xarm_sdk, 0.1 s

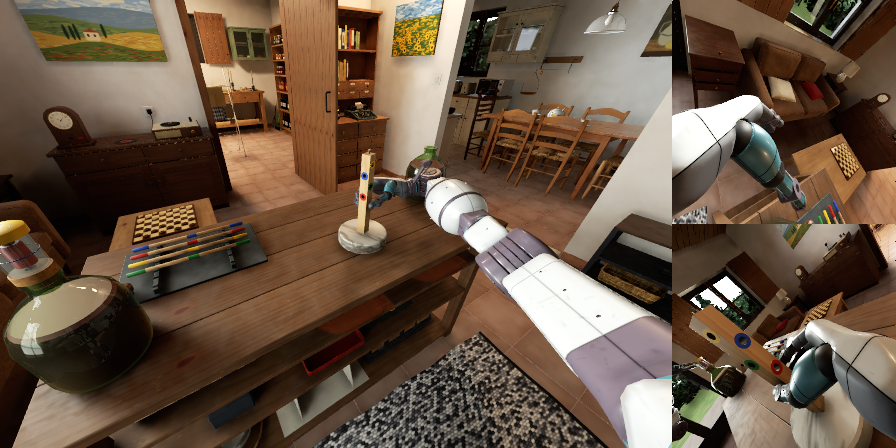R 839 -444 148, -39 90 -22, 92 39 0, 28, tips 21 32 153, 33 80 155, 8 81 155. L 649 532 358, 78 -36 -51, -23 -92 31, 119, tips 21 14 152, 30 -130 154, 6 -130 154. Base. Camera 244 -39 524, 75 -37 -55, -44 -90 0
right.set_servo_cartesian([839.1, -443.6, 148.4, -178.7, -77.2, 112.0])
right.set_gripper_position(203)
right.move_thumb(20.7, 31.7, 153.4)
right.move_index(33.4, 80.4, 155.1)
right.move_middle(8.4, 80.8, 154.6)
left.set_servo_cartesian([648.9, 532.4, 358.5, 148.3, -53.4, 12.6])
left.set_gripper_position(850)
left.move_thumb(21.4, 13.5, 151.9)
left.move_index(29.9, -129.6, 153.6)
left.move_middle(5.8, -130.1, 154.5)
base.move(0.0, 0.0, 0.0)

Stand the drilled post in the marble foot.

right.set_servo_cartesian([839.1, -443.7, 148.4, -178.7, -77.2, 112.0])
right.set_gripper_position(268)
right.move_thumb(21.2, 26.8, 152.8)
right.move_index(33.4, 87.4, 154.6)
right.move_middle(8.4, 87.8, 154.1)
left.set_servo_cartesian([648.8, 532.6, 358.6, 148.3, -53.4, 12.6])
left.move_index(29.9, -129.5, 153.6)
left.move_middle(5.8, -130.0, 154.5)
base.move(0.0, -0.1, 0.0)
